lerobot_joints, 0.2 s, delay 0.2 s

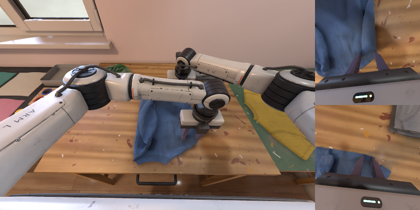R joints 81 17 -90 65 -111 72 51, 642 -103 837, 32 0 -95, 1 -100 0, 30. L joints 82 -11 -94 82 82 -87 -87, 351 -136 844, 0 0 -100, 1 -100 0, 48. Torso joints 342. Base. Camera 145 1 1306, 64 1 -77, 1 -100 0
{"right_j1.pos": 80.7, "right_j2.pos": 17.0, "right_j3.pos": -90.2, "right_j4.pos": 65.0, "right_j5.pos": -111.3, "right_j6.pos": 71.5, "right_j7.pos": 51.2, "right_grip.pos": 23, "left_j1.pos": 81.8, "left_j2.pos": -10.8, "left_j3.pos": -93.7, "left_j4.pos": 81.7, "left_j5.pos": 82.3, "left_j6.pos": -86.9, "left_j7.pos": -86.6, "left_grip.pos": 38, "t1.pos": 342.2, "forward.pos": 0.0, "left.pos": 0.0, "turn_left.pos": 0.0}

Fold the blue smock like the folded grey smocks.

{"right_j1.pos": 80.3, "right_j2.pos": 16.6, "right_j3.pos": -90.3, "right_j4.pos": 64.2, "right_j5.pos": -111.1, "right_j6.pos": 71.5, "right_j7.pos": 51.4, "right_grip.pos": 21, "left_j1.pos": 81.5, "left_j2.pos": -10.4, "left_j3.pos": -94.0, "left_j4.pos": 82.2, "left_j5.pos": 82.1, "left_j6.pos": -86.6, "left_j7.pos": -86.6, "left_grip.pos": 34, "t1.pos": 342.0, "forward.pos": 0.1, "left.pos": -0.1, "turn_left.pos": 0.0}
